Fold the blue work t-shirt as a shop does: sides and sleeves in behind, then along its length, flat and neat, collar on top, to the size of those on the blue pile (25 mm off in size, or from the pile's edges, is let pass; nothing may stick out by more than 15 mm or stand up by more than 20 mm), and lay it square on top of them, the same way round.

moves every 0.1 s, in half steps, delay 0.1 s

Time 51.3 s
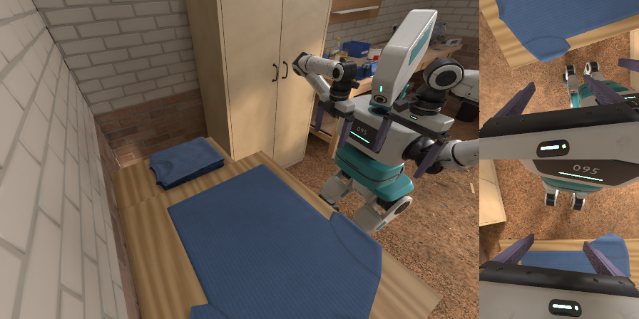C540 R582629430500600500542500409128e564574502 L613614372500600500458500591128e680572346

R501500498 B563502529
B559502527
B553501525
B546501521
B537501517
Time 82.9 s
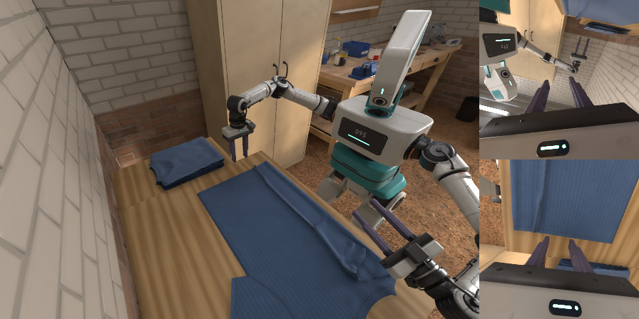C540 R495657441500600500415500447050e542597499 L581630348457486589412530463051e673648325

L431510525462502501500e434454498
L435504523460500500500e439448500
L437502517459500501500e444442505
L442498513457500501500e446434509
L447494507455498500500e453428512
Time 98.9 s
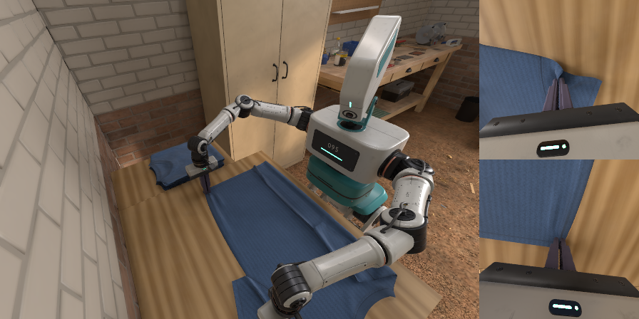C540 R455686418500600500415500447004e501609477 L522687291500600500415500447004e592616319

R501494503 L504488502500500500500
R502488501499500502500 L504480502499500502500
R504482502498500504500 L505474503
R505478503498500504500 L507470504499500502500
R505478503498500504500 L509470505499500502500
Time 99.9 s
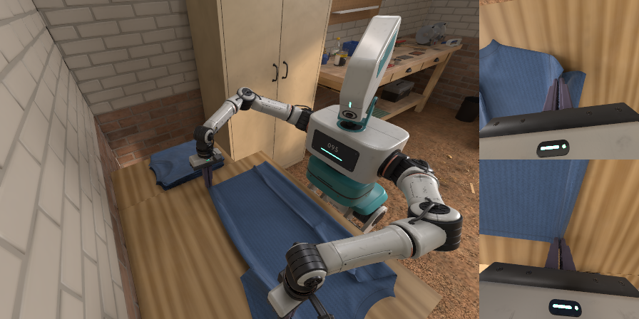C540 R458677420493600495415492447004e503603485 L526673294496600497415495447004e602606315

R519478512494500508500 L529468517497500505500
R526478515494500508500 L537466524496500507500
R530478520495500511500 L545466530496500507500
R536482523495500511500e521486556 L553470533495500509500
R537486524493500510500 L554476534495500509500
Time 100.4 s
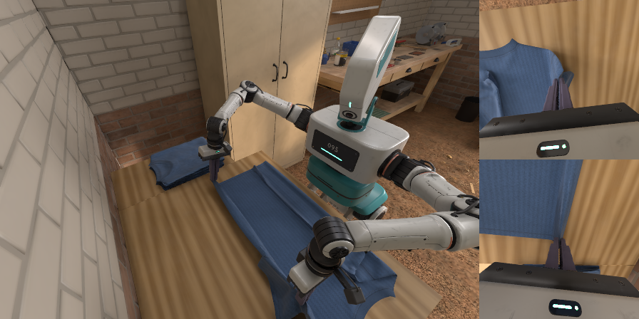C540 R466670424483598489417480448004e508599500 L538663301487599492416485448004e622599309

R537492524493500510500 L554486534496500507500
R536498523494500512500e514524556 L553496532496500507500
R534504522494500512500 L553508532495500509500e566506493
R534510522493500510500 L551516533495500509500
R532514521493500510500 L549520532495500509500
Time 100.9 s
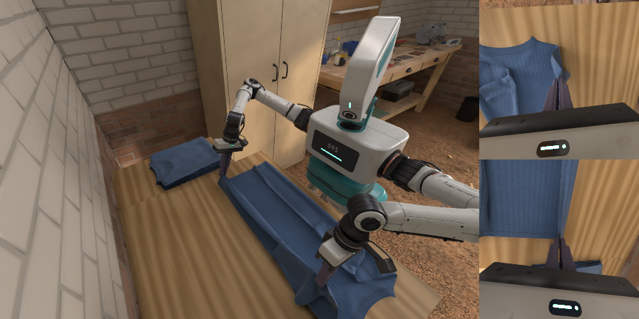C540 R476670431472594482420467450004e512603516 L553663311479597487418475449004e642600307

R530518520495500511500 L545524530496500507500
R526518515495498509500 L541526525495500504500
R523518512494500508500 L535526520495500504500
R519518512495500506500e509530527 L529526517497500505500
R517518511496500507500e506532523 L525528517497500505500
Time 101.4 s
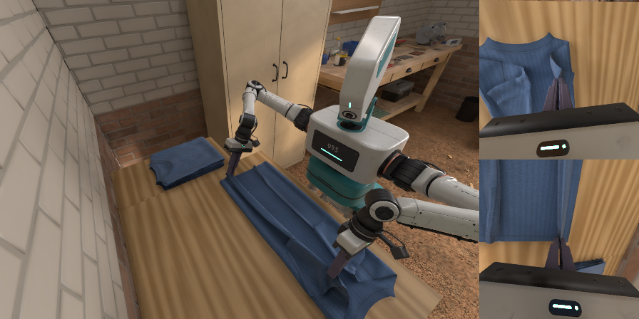C540 R483675435464591477423458452004e516610525 L564670317472595483420467450004e654607305

R513520509496500507500 L521528515498500504500
R512518508497500505500 L520530513498500504500
R510516507497500505500 L518530509
R508516506 L514528507499500502500
R507516504498500504500 L510524507499500502500
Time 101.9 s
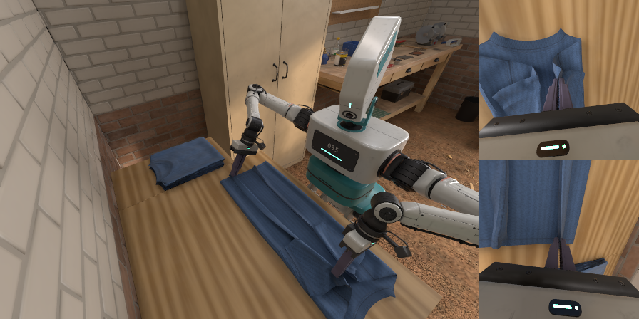C540 R486680437460588475426452453004e517616529 L569678320470593481421464450004e659613305

R505514503498500504500 L508522506499500502500
R505512503 L507520504499500502500
R504510502499500502500 L505516503
R502506501 L504508502
hold
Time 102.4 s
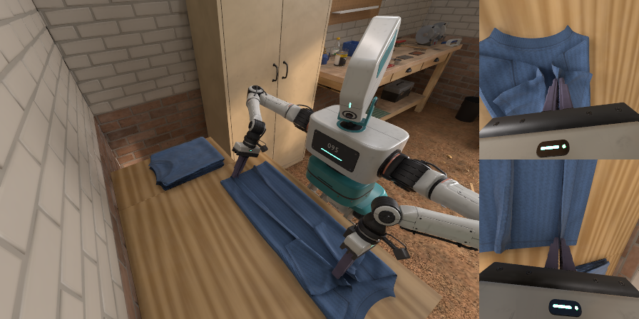C540 R487683438458587474427450454004e518618530 L570682321468593480421463451004e661615305

L500500500
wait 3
L502500501
hold
L502500501
hold
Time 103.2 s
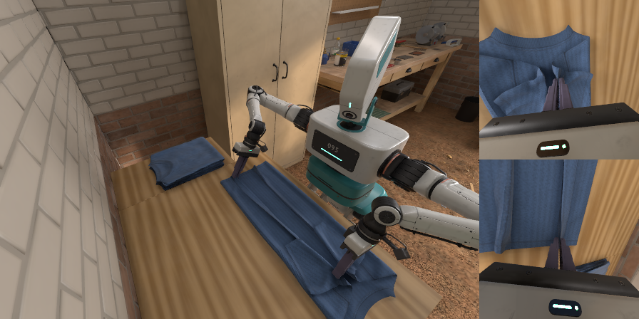C540 R487683438458587474426450454004e518618530 L571682322468593480421463451004e661615305

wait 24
R500500500500500500510 L500500500500500500510
hold
hold
hold
R500500500499500502497
R500500500500500500493
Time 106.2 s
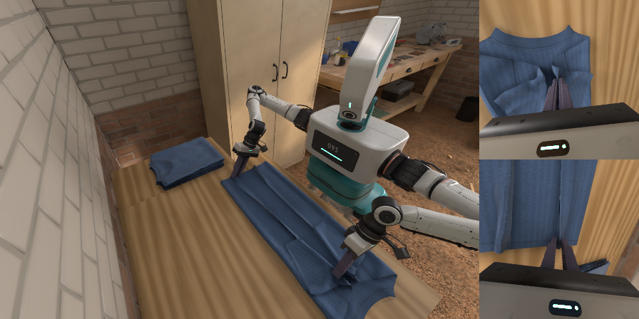C540 R487683438458587474427450454014e518618530 L571682322468593480421463451004e661615305

R500500500500500500493
R500500500500500500493
R502502501502500496508 L502500501
R504504502505500491500 L504500502502500496500
R507504504510500485500 L505498503504500493500
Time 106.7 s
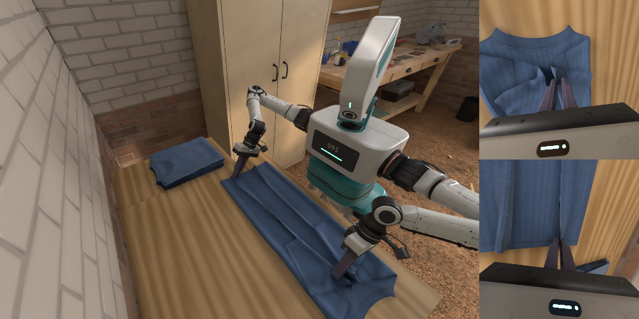C540 R487683438459588474426452454006e517617530 L571682322469593481421463450014e661615305

R510506507512500481500 L507498504505500491500
R512506508512500481500 L507498504507500490500
R515504510513500480500 L508496506507500490500
R519504512513500480500 L509496505506500488500
R520502513513500480500 L511494505506500488500
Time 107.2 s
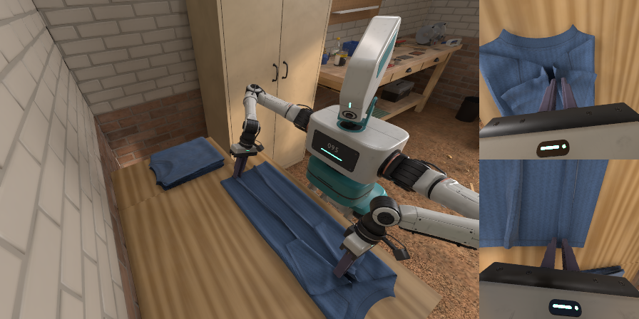C540 R490684440474595484419469450014e515614525 L573682323476596485419472449014e658613305

R524500514513500480500 L512490508509500487505
R529500517512500481500 L512486508509500487500
R528498516510500485500 L509482505507500486509
R524496514509500487500 L505476503507500486500
R520486513508500488506 L502470501509500487513
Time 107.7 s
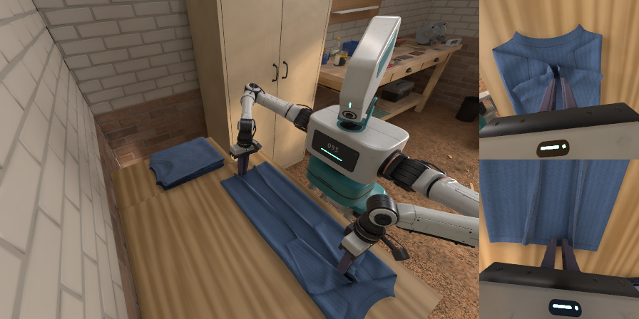C540 R498684444492600495416491447014e513611521 L576678325490599493416488447017e653609305

R515470510505500489500 L500464500509500487500
R510458507504500493512 L498460499508500488505
R506452505503500495500 L496456500504500493500
R502450501502500496517 L490456497502500496503
R496448495e503474490 L485454495
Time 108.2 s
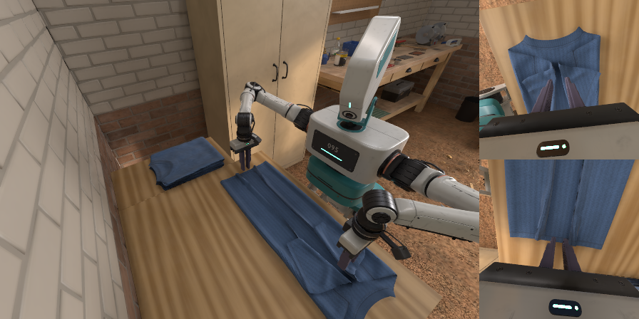C540 R501674446500600499415500447031e513608521 L575667325500600500415499447035e648603306

R488448492502500501505 L479456492500500500503
R484448492 L473456491
R481452488500500500504 L471460492
R481456488 L472464493
R487468491 L480472494
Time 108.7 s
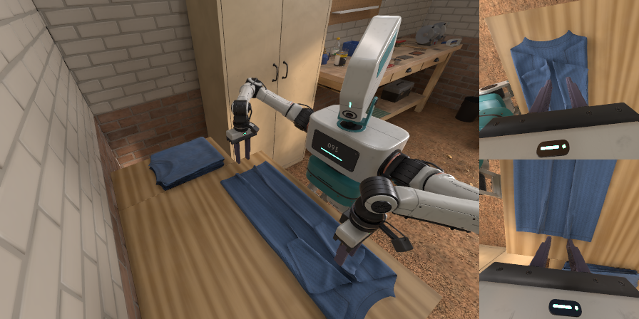C540 R497660444500600500415500447040e513602516 L568655323500600500415500447038e641598308

R493484496 L490486497
L498496499500500500503
hold
L500502500
hold
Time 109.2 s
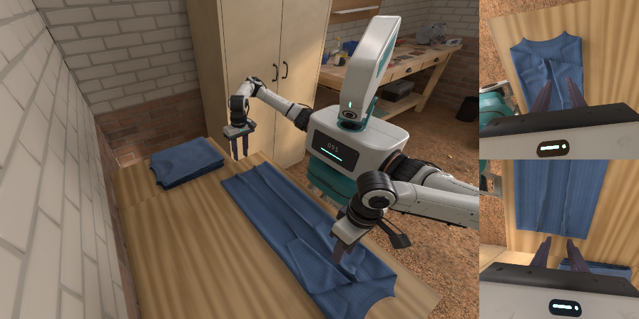C540 R496657443500600500415500447040e513601516 L567652322500600500415500447038e640597308

hold
L500500500
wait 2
R500498500 L500498500
R500490500e503486499 L500490500e501484503
R501480498e503474499 L500478500e501472503
R500468500e500466500 L500468500e499466502
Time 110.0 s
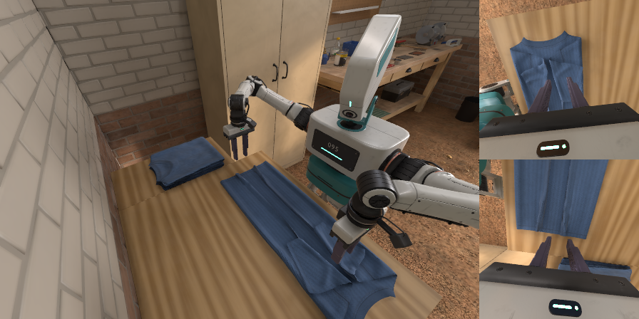C540 R496655443500600500415500447040e513598516 L567650322500600500415500447041e640594308

R500460500e500462500 L500460500e500460500
R500450500e501456498 L500450500e499456502
R500452500e501458498 L500452500e499458502
R500458500e500462500 L500458500e497460501
R500462500e500462500 L500460500e498460499
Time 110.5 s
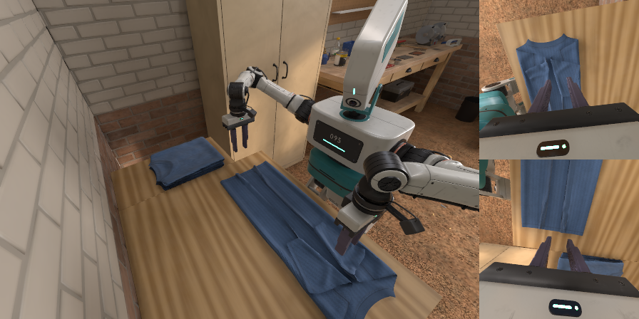C540 R496643443500600500415500447040e514589515 L567638322500600500415500447041e640585309

R500460500e500460500 L500460500e500460500
R500462500e500460500 L500462500e500462500
R500460500e500460500 L500462500e500462500
R500462500e500460500 L500462500e500460500
R501462498e500460500 L500462500e500460500
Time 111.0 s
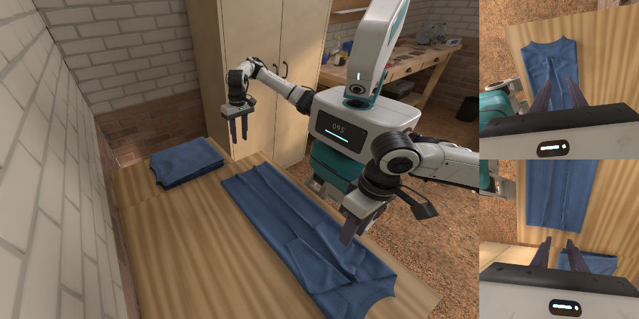C540 R496631443500600500415500447040e514576515 L567626322500600500415500447041e640571309

R500460500e500460500 L500460500e500460500
R500458500e500460500 L500460500e498460499
R500460500e500460500 L500460500e498460499
R500462500e500460500 L500460500e500460500
R500462500e500460500 L500460500e500460500
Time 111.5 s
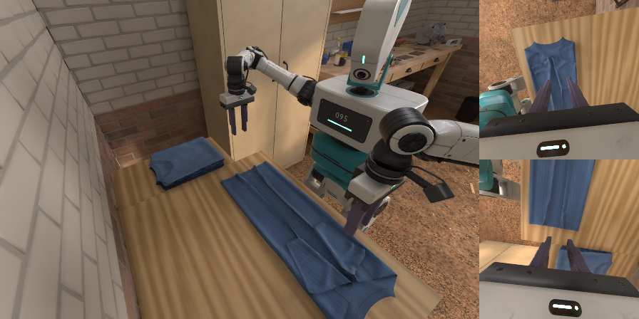C540 R496620443500600500415500447040e514565515 L567615322500600500415500447041e640560309

R500460500e500460500 L500460500e500458500
R500460500e500460500 L500460500e500458500
R500464500e500462500 L500464500e500460500
R500472500e499464502 L500474500e501464498
R500484500e499478502 L500484500e499478497
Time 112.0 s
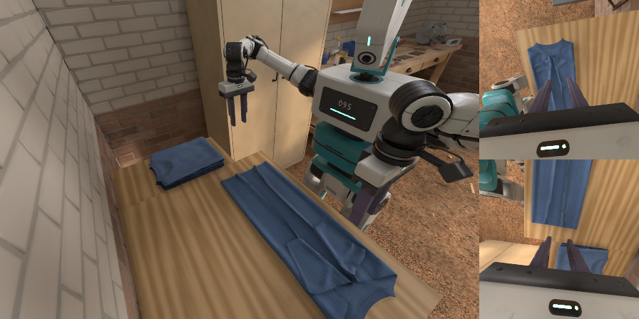C540 R496611443500600500415500447040e513556515 L566606322500600500415500447041e640551309

hold
hold
hold
hold
hold
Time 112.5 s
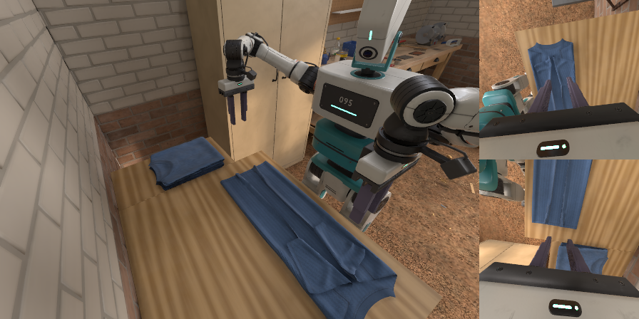C540 R496610443500600500415500447040e513553516 L567605322500600500415500447041e640549308

B499500498
B499500489
B500500475
R501500503 L499500502 B500500461
L496500503 B500500449
R501500503 B500500440
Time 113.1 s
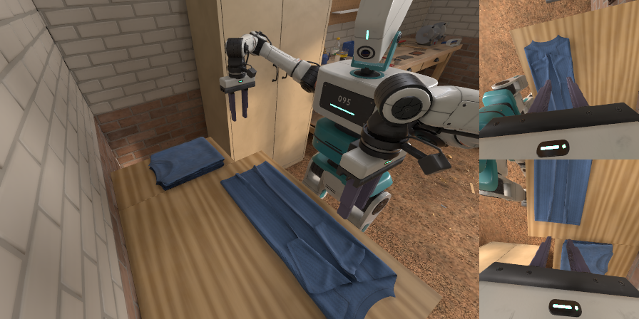C540 R497610452500600500412500453040e519553523 L559605326500600500412500453041e631549307

B500500433
R499500502 B500500429
L499500502 B500500428
B500500431
B500500436
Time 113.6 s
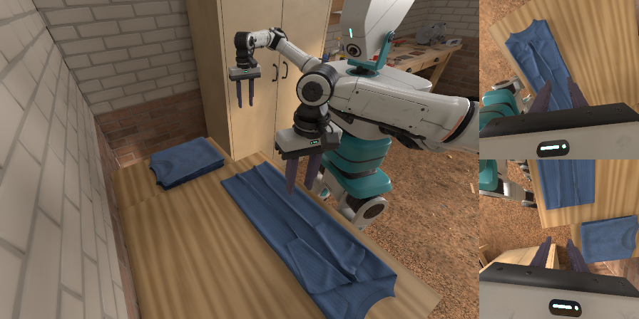C540 R506610485500600500402500480040e551553549 L530605348500600500402500480041e591548310

B500500445
L501500498 B500500456
B500500468
B500500482
R499500497 L501500498
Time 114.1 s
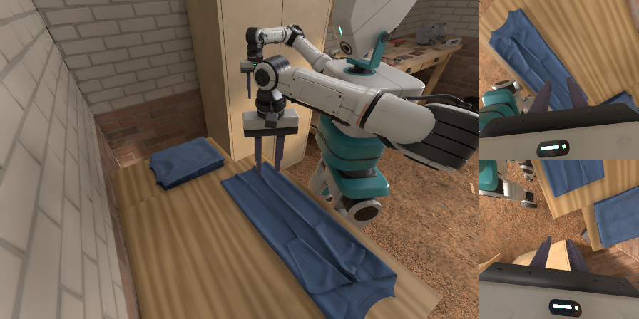C540 R517610504500600500400500497040e569553558 L516605364500600500400500497041e572549315

L502500496
hold
hold
hold
R501504494500504500500 L495504509500504500500
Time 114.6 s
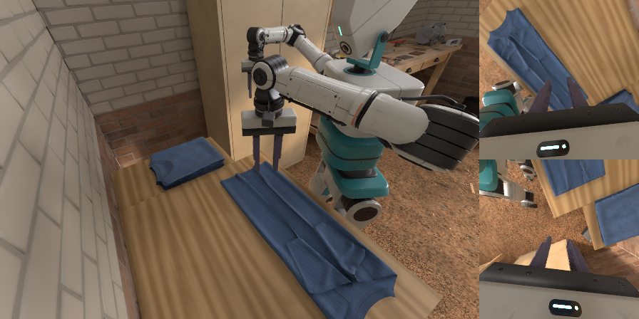C540 R517610504500600500400500497040e568553558 L517605364500600500400500497041e573549315

R502510487500508500500 L490510520500508500500
R504514484500510500500 L484516528500510500500
R506516480500514500500 L481518533500514500500
R506520476500518500500 L477522540500518500500
R506524471500520500500 L473526545500520500500
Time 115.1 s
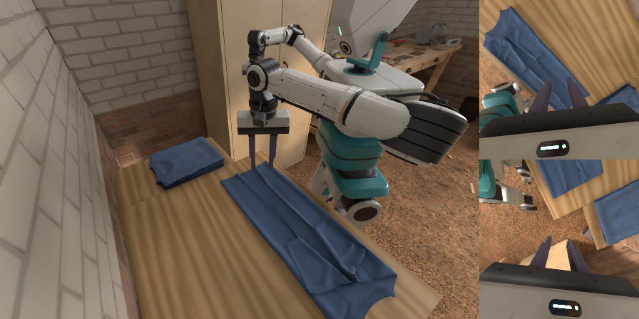C540 R518613500500600500400500507040e566553556 L513608371500600500400500507041e566548320

R506528470498522499500 L470530550500522500500
R507532465498524499500 L469534556502524501500
R508536462500526500500 L467538560501526503500e455502544
R509538460500528500500 L465542561499528502500e455504549
R509540460500528500500 L466544563500528500500e451514552
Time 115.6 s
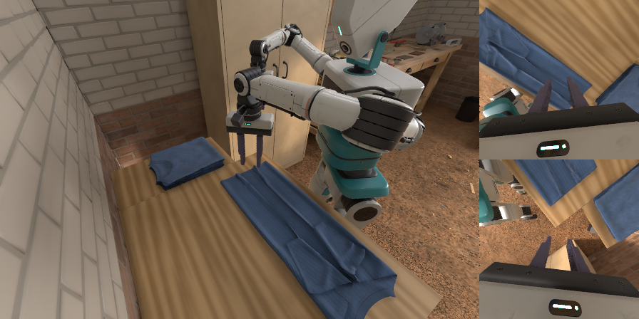C540 R520622490500600501405500530040e561551552 L504618386500600500405500530041e553549332

R507542459499528502500 L465548565502528501500e453520552
R508546457497528501500e475492474 L463550564502530501500
R511548456498528499500 L464552562502530501500
R509550455500528500500 L466556559501528503500
R508554457499528502500 L469558556499526502500
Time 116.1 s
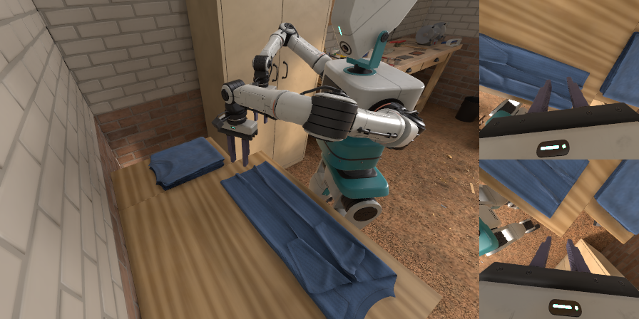C540 R523634479501600501416500554040e552550543 L494632403501600500417501555041e541556347

R509554455497528501500 L468558558501526503500
R510554454498528499500 L468558558502528501500
R508554453500526500500 L468560553502528501500
R507554454499524502500 L470560550501526503500
R507554461499522502500 L473560545499522502500
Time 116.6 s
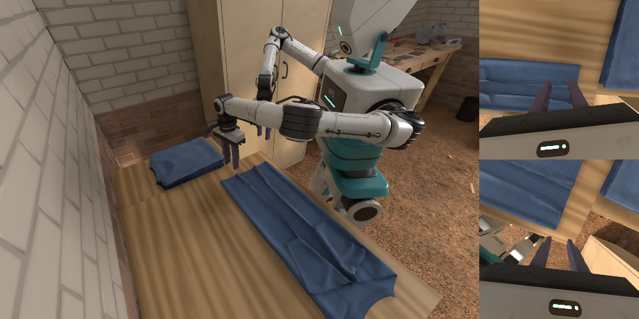C540 R525648467501600501431500573040e544552534 L487646417501600500432501573041e534566360

R506554467497520501500e472514454 L477560540499518502500
R505554473497516501500e476516463 L482562531501514503500
R506554480500512500500 L487560520502512501500
R504554488500506500500 L491558513
R501554494 L494556508499504502500
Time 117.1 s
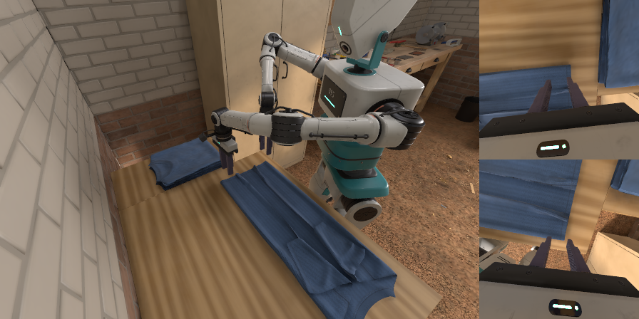C540 R527665459500600501445500584040e535558521 L481665427501600500445500584041e530580374

R501552498499502502500 L495554504
R503550499e487540495 L498550504
R501548498500502500500e487550503 L499546502502500501500
R499544497 L499544502
R500538500 L497538501500502500500
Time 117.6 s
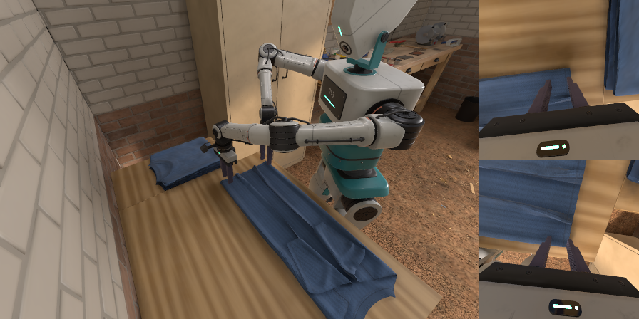C540 R527679458500600500447500585040e531569519 L480679428500600500447500584041e530588378

R500532500e495532504 L500532500
R500524500e498536508 L500524500
R500518500e499528506 L499518502
R500510500 L500510500500500500497
L500504500500500500496
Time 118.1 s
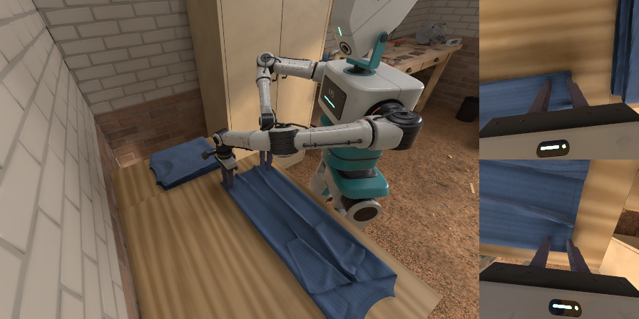C540 R527686458500600501447500585040e530576519 L480686429500600500447500585041e531592380

L500506500500500500509
R500504500
L501504498
hold
hold
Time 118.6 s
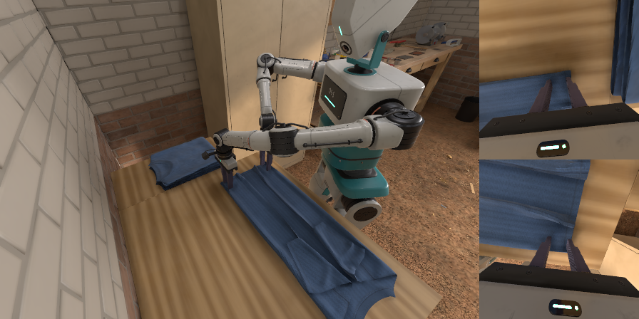C540 R527686458500600501447500585040e530576520 L480686429500600500447500585040e531592380

hold
hold
R500504500498500499492 L500504500500500500493
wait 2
L501504498498500499504
L501504498498500499504
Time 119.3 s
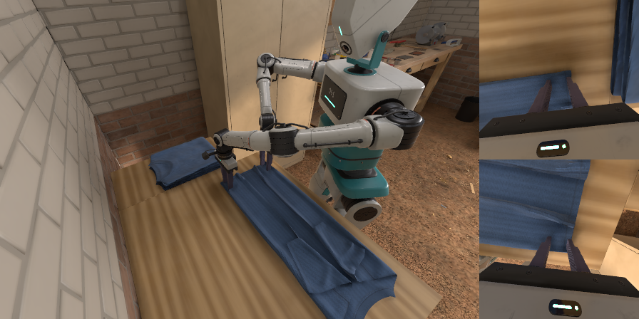C540 R527686458500600500447500585035e530576520 L480686429500600500447500585033e531592380

hold
R500504500500500500493 L501504498500500500504
hold
hold
hold
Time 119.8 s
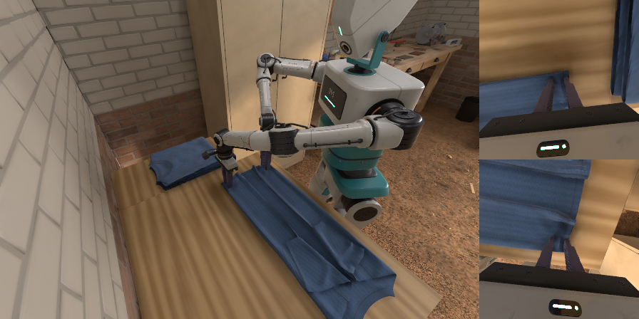C540 R527686458500600500447500585026e530576520 L480686429499600500447500585027e531592379

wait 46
R500504500500500500493 L500504500501500498492
hold
hold
hold
hold
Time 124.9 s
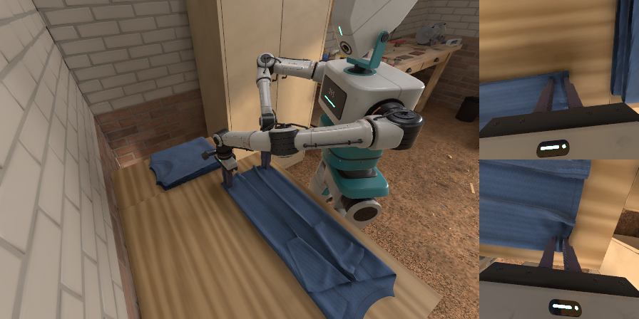C540 R527686458499600500447500585019e530576520 L480686429500600501447499585020e531592379

hold
R502504501501500498493 L501506498498500499492
hold
hold
R500504500498500499494 L503506499500500500494
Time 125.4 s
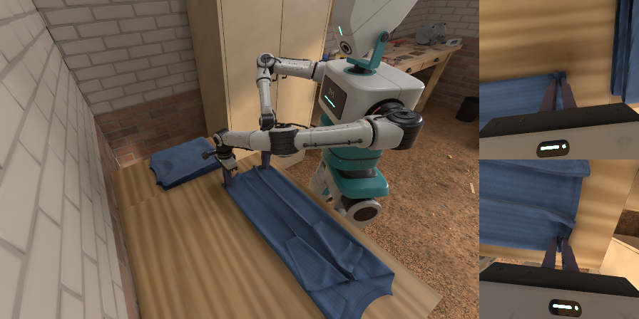C540 R527686458500600500447500585012e530576520 L480686429500600500447500585013e531592380

R500504500498500499494 L503506499500500500494
R500504500500500500495
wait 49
R500504500500500500512
hold
hold
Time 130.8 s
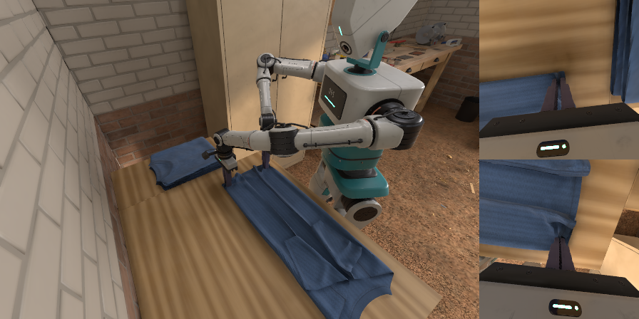C540 R527686458500600500447500585002e530576520 L480686429499600500447500585008e531592379

hold
hold
hold
R502504501501498498513
hold
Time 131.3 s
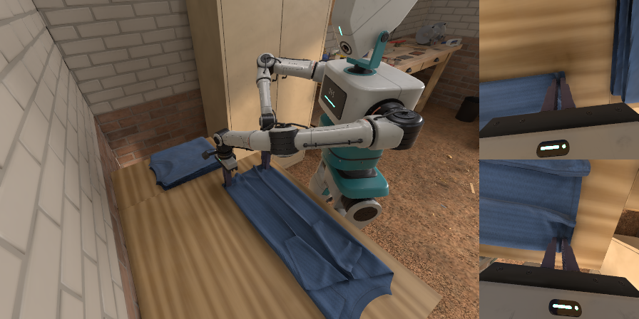C540 R527686458500600500447500585026e530576520 L480686429499600500447500585008e531592379

R499504502500500500500
hold
R499504502500500500513
hold
hold
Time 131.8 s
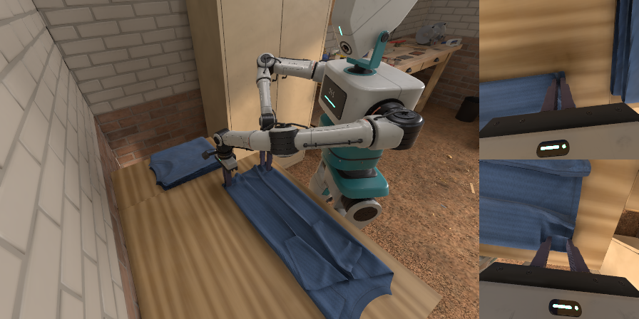C540 R527686458500600500447500585039e530576520 L480686429499600500447500585008e531592379

hold
R501498503
R504486505
R509476505
R508472506
R505478507
R503490504
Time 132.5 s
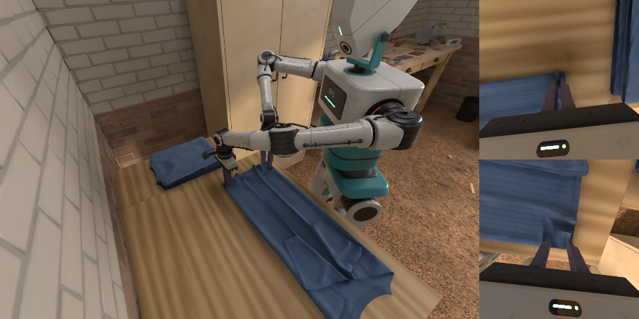C540 R529681459500600500447500585039e532573523 L480686429499600500447500585008e531592379

hold
hold
hold
hold
R504512497500500500505
R507524495
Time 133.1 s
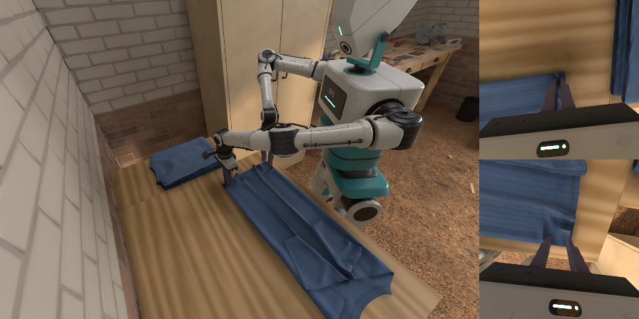C540 R529681459500600500447500585039e532573523 L480686429499600500447500585008e531592379

R506528496
R504524497
R501518498
R500512500
hold
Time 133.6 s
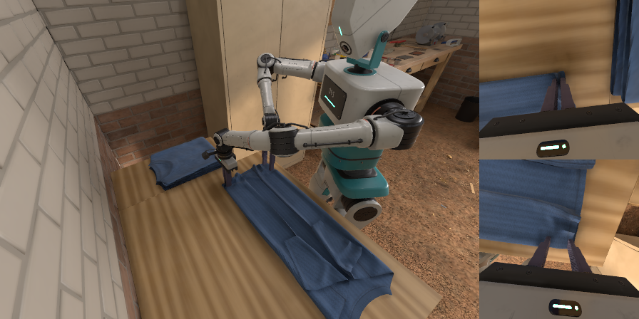C540 R530686458500600500447500585044e531577521 L480686429499600500447500585008e531592379

R500506500501500498492
hold
hold
hold
R500508500498500499493
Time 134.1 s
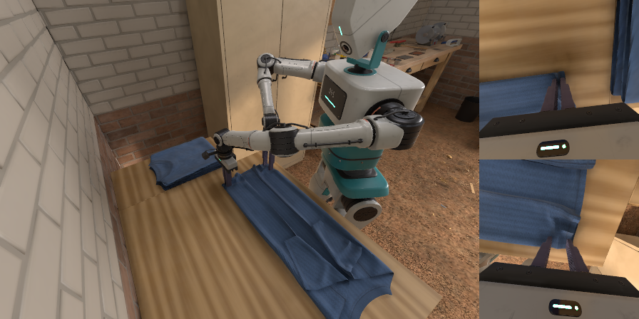C540 R530686458500600500447500585037e530577520 L480686429499600500447500585008e531592379

hold
R502506501500500500493
hold
R502508501501500498492
hold
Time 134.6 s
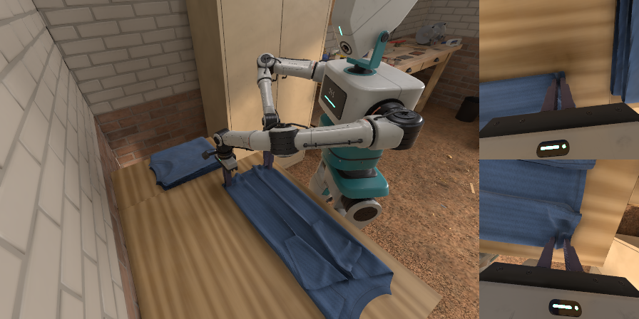C540 R530686458500600500447500585016e530577520 L480686429499600500447500585008e531592379

R501508503500500500492
R501508503500500500492
R501508503501500498495
R501508503501500498495
R501508503500500500495
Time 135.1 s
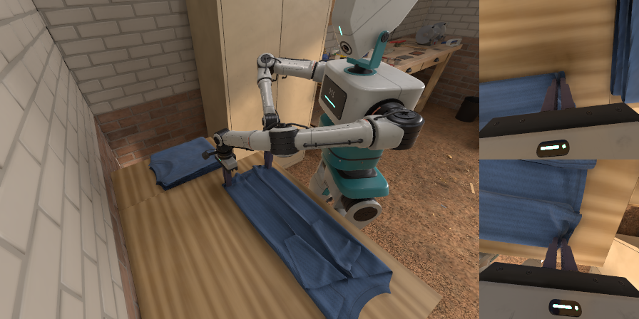C540 R530686458500600500447500585009e530577520 L480686429499600500447499585008e531592379

hold
hold
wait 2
R501500503 L500500500
R500490504503500499500 L499494502502500501500
R497482505 L498486504
